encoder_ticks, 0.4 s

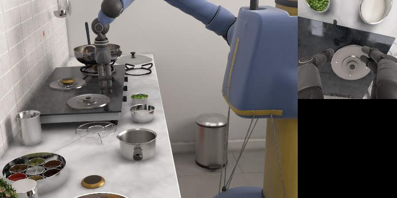R joints 124 1 -114 87 -69 35 77, 752 164 143, -1 0 -100, -15 99 0, 80, tips 0 -52 177, 15 51 178, -15 51 178. Torso joints 526. Base. Camera 581 1888 658, -1 -95 -32, -100 2 -4
3459,2062,753,3043,1262,2445,2924,80,0,-52,177,15,51,178,-15,51,178,526,0,0,2048

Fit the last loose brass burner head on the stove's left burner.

3459,2060,752,3042,1261,2446,2924,80,0,-52,177,15,51,178,-15,51,178,526,0,64,2032
